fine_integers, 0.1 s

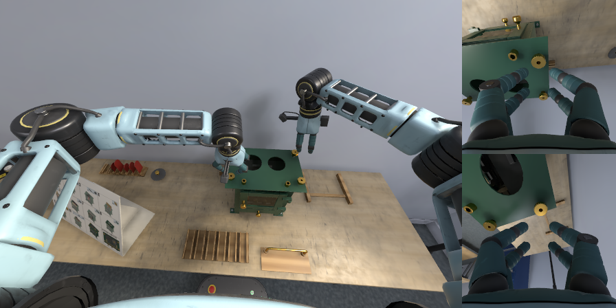R 552 -238 352, -6 -23 -97, 94 -34 2, 31, tips 18 -24 131, 19 23 131, -19 23 131, -19 -23 131. L 457 22 336, 26 -3 -96, 12 99 0, 31, tips 19 23 131, 19 -23 131, -19 -23 131, -19 23 131. Base. Camera 132 4 786, 64 4 -77, 6 -100 0
55234,-23808,35228,24360,17132,-2720,3097,1844,-2371,13089,1857,2347,13122,-1857,2343,13078,-1857,-2303,13093,45712,2205,33605,1733,28706,-232,3053,1887,2331,13064,1857,-2342,13077,-1857,-2340,13083,-1857,2332,13070,0,0,0

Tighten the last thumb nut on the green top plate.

56095,-23432,34361,21604,20089,-2732,3071,1844,-2384,13089,1857,2314,13161,-1857,2367,13081,-1857,-2353,13059,45696,2206,33622,1742,28706,-225,3096,1887,2353,13069,1857,-2377,13085,-1857,-2403,13064,-1857,2314,13050,-4,-2,3
